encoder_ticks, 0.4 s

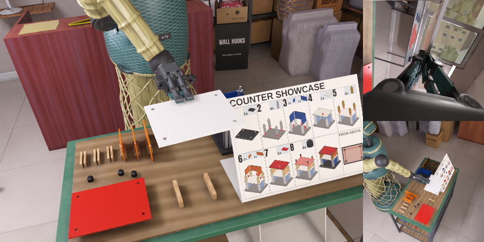R joints 137 17 22 128 12 77 -119, 795 -164 1069, 99 -9 -9, 9 -1 100, 6. Torso joints 612. Camera 1474 -425 1491, -78 29 -56, 39 92 -8
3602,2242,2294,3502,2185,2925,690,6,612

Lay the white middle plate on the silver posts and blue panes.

3652,2296,2280,3542,2010,2833,704,0,612
